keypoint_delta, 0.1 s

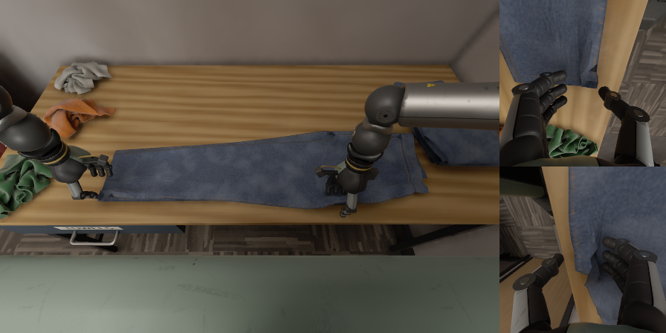R 264 613 233, 1 97 -25, 2 25 97, 61, tips 0 -40 145, 23 38 147, 0 38 147, -23 38 147. L -436 573 271, 0 100 0, 0 0 -100, 50, tips 0 35 145, 23 -33 147, 0 -33 147, -23 -33 147. Base. Head 0 60. Camera 1428, 0 87 49, 100 0 0

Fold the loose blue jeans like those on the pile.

R500501485501498495501500504t500499499i500500500m500500500r500499500 L500500500500500496500500505t500500500i500500500m500500500r500500500 B500500500
